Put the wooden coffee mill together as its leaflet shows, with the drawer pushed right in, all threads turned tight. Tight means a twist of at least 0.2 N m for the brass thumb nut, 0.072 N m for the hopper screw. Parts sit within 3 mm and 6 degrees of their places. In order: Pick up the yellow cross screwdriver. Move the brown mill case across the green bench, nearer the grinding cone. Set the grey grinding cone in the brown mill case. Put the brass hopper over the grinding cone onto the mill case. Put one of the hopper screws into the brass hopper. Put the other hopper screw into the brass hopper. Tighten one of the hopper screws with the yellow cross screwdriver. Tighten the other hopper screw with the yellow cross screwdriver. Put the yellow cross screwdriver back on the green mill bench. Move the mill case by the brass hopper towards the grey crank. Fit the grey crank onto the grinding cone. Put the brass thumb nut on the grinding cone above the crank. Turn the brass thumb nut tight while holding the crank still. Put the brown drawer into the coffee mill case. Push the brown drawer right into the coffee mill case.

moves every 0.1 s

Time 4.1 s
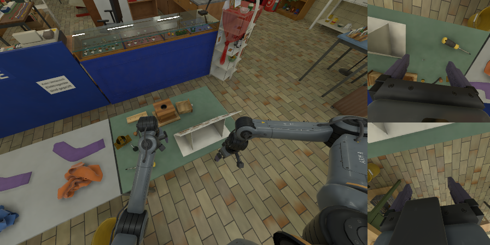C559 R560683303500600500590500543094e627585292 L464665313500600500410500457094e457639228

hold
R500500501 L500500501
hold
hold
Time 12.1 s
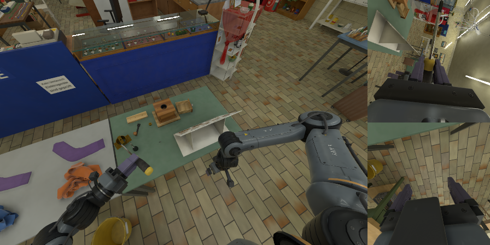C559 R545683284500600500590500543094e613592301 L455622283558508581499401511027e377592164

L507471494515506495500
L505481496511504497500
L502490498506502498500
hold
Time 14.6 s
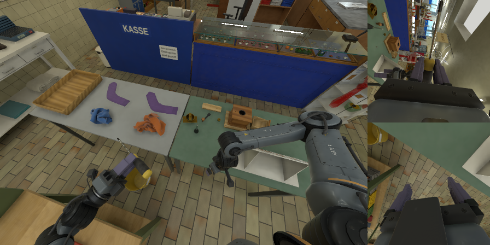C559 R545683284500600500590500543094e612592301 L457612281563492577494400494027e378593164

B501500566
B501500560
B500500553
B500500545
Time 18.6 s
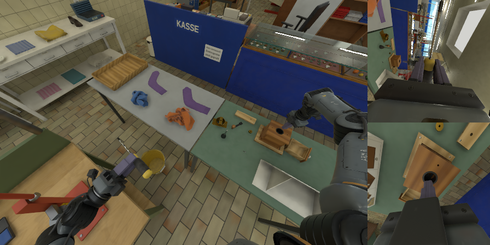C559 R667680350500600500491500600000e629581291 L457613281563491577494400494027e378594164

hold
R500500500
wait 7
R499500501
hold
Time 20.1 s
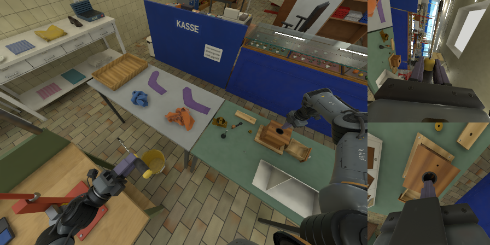C559 R667682351500600500491500600000e627583292 L457613281563491577494400493027e378594164

R503529501
R503526501
R503521501
R502517501501499499500
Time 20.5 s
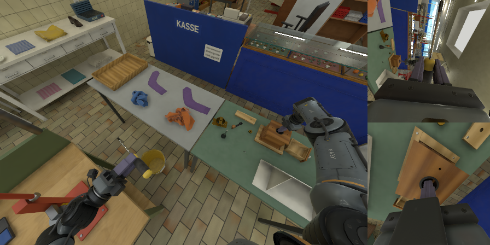C559 R668693351500600499490500599000e620595295 L457613281563491577494400494027e378594164

R501514501
R501511501500500500522
R500506500
R500502500
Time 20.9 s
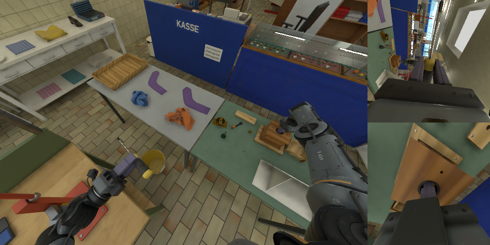C559 R668698351500600500489500599000e617600295 L457613281563491577494400494027e378594164

hold
hold
hold
hold
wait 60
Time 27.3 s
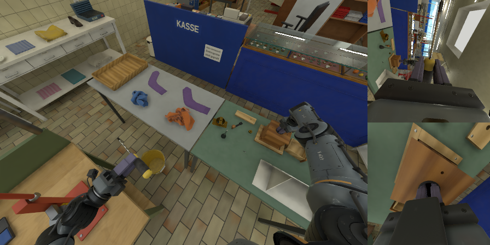C559 R668698351500600500489500599015e617600295 L457613281563491577494400494027e378594164

R500489500
R499480500e513474501
R493476499499499501500e517468498
R482479495498495502500
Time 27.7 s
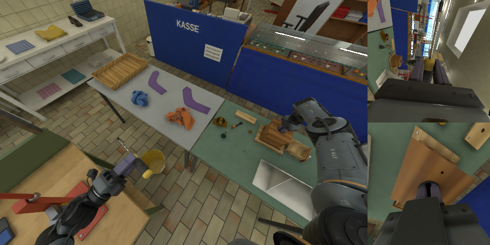C559 R667692351500600499488501599015e622591295 L457612281563491577494400494027e378593164

R464486490496490504500
R450491485495485505500
R441494484495482506500
R439494483495481505500
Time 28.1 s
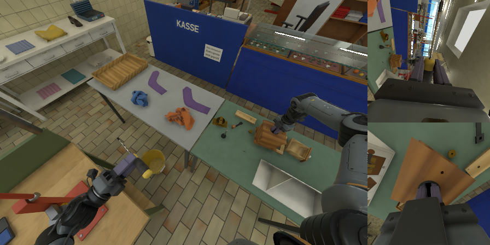C559 R650688345496600493471506596015e632580288 L457612281563491577494400494027e378593164

R439495482496480505500
R439496481497479504500
R440498481499478503500
R440498482500477503500
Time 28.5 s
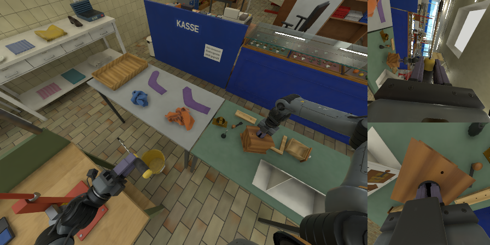C559 R620687336495599486438508578015e635577285 L457612281563491577494400494027e378593164

R441499482501476503500e498497504
R441500482502476503500e495497507
R441501481503476502500
R442502480504476501500
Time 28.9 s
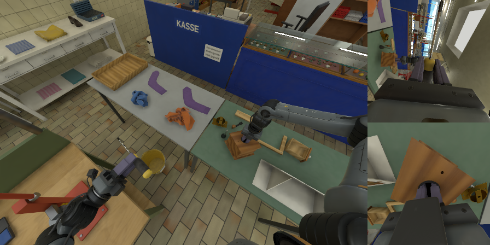C559 R594687327498599488414504550015e633576287 L457612281563491577494400494027e378593164

R445503481505476501500
R450504482505478500500
R458503485505482500500
R466502488504485501500
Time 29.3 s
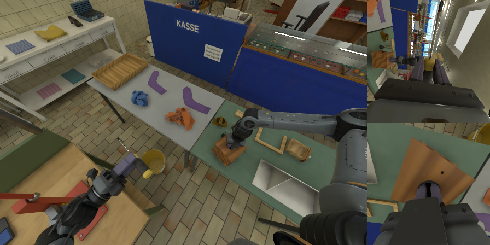C559 R572690319500600497402501519015e626579294 L457612281563491577494400494027e378593164

R477501492503489500500
R485500495502493500500
R493499498e495498504
hold
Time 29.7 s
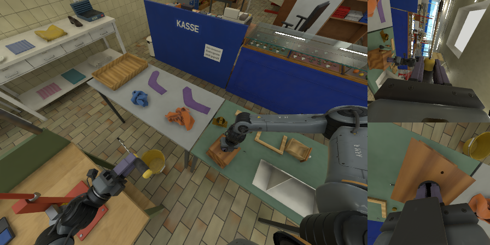C559 R564691316500600501400500507015e623580297 L457612281563491577494400494027e378593164

hold
hold
R500498500
hold
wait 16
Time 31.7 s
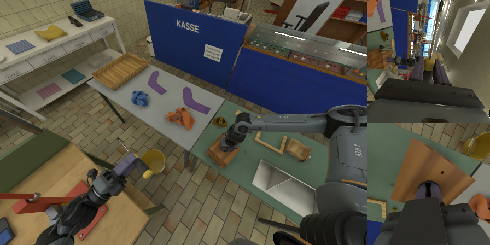C559 R564691316500600500400500507015e622580297 L457613281563491577494400494027e378593164

R500506500500499500500
R500513499
R501512498500499499500
R501508500
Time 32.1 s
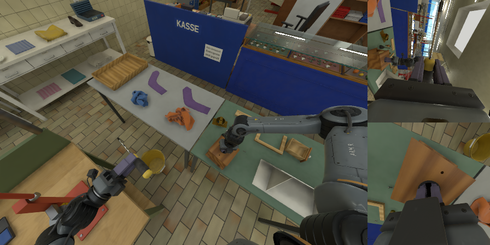C559 R565696315501600500400501506015e621582298 L457613281563491577494400494027e378593164

R500505500
R500503500
R500501501
hold
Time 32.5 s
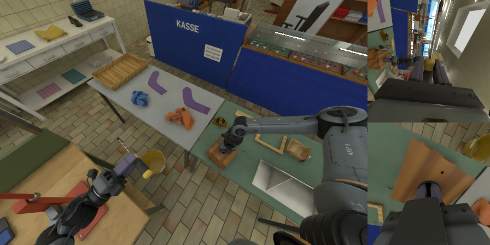C559 R564698315501600500400501506015e620583298 L457613281563491577494400494027e378593164

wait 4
R500500500500500500492
R500500500500500500492
R500500500500500500492
hold
hold
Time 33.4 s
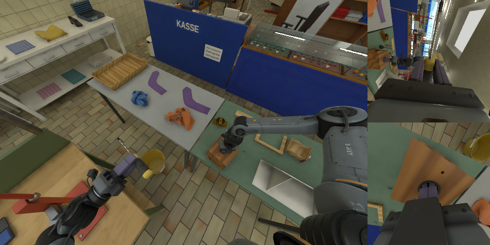C559 R564698315501600500400501506004e620583298 L457613281563491577494400494027e378594164

R500500500500500500495
hold
hold
hold
hold
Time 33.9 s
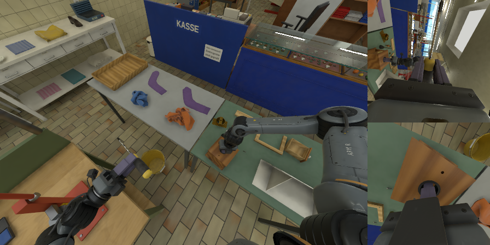C559 R564698315500600500400500506000e620583298 L457613281563491577494400494027e378594164

hold
hold
R500488499
R501477500500500500536
R503476504498503501500
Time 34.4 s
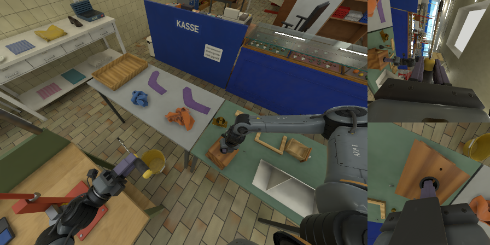C559 R565692315500600500400500506000e622581297 L457613281563491577494400494027e378593164

R505479507494508503500
R508483514489515507500
R513489521485521510500
R513491525483524512500
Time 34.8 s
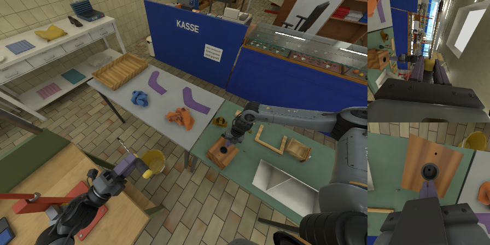C559 R569685322486598483406492532011e626578294 L457613281563491577494400494027e378593164

R511493526482524514500
R509495527481523515500
R508496527481523515500
R507498529482524516500
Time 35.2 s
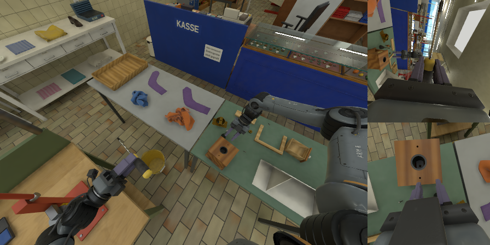C559 R573683335456583467427488567036e623581296 L457613281563491577494400493027e378594164

R508501530483524516500
R509504529485524514500e474522515
R509506528486523512500e471525512
R510507524489520509500
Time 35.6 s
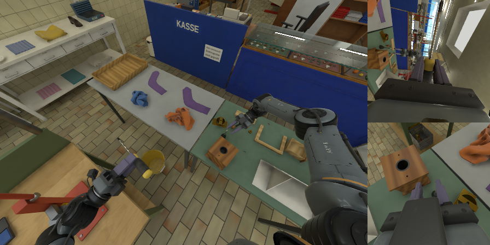C559 R577685347429564470457495590036e611591303 L457613281563491577494400494027e378593164

R510508520492516507500
R509507515495512504500
R505505509497508502500
R503502505498504501500
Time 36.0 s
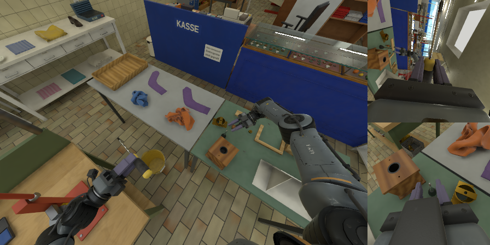C559 R580687353422558477472500596036e603600303 L457613281563491577494400494027e378594164

hold
hold
hold
hold
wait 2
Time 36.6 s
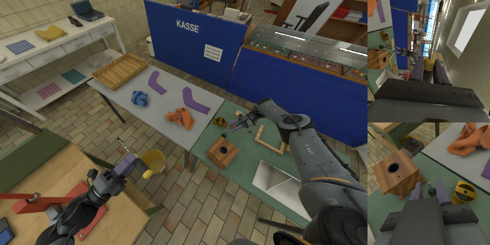C559 R580687353422558477472500596036e603601303 L457613281563491577494400494027e378594164

R496510499500501500500
R492520498
R490524496
R491522498
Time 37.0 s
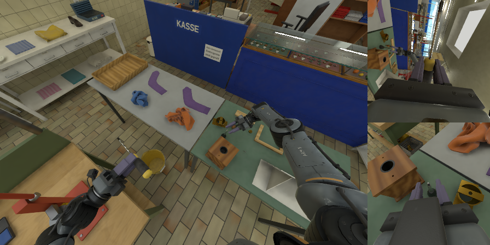C559 R577695352421557477473500596036e599606302 L457613281563491577494400494027e378594164

R494517499
R495514499
R495511499
R495509499
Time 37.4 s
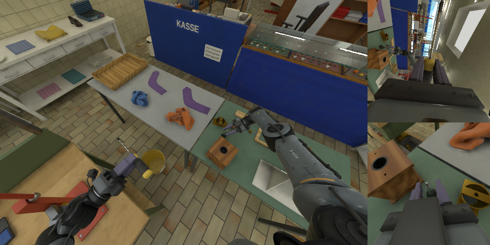C559 R574701351421558477473500596036e595612301 L457613281563491577494400494027e378594164

hold
hold
R501500500
R500500500501500501464
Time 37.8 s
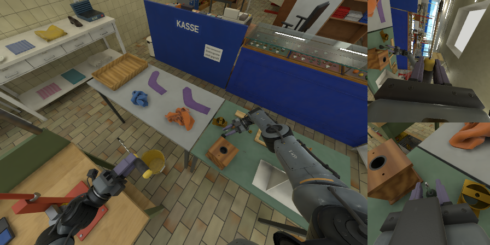C559 R574702351421558478473500596036e594613300 L457613281563491577494400493027e378594164

hold
R500500500500500500500
hold
hold
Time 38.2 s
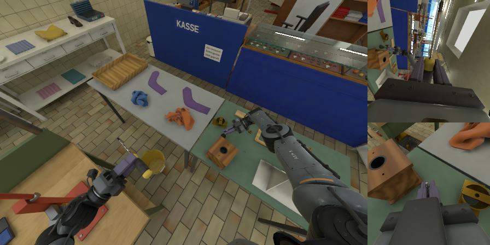C559 R574702351421557478473499596010e594614300 L457613281563491577494400494027e378594164

hold
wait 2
R500487500
R500473500e516474509
R502462500
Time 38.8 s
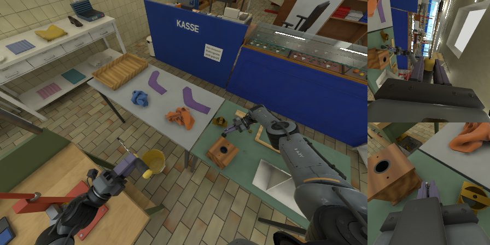C559 R574696351421558478473499596009e598608302 L457612281563491577494400494027e378593164

R501456495499498501500
R502452483497493501500
R500451471498487502500
R490456463502483502500
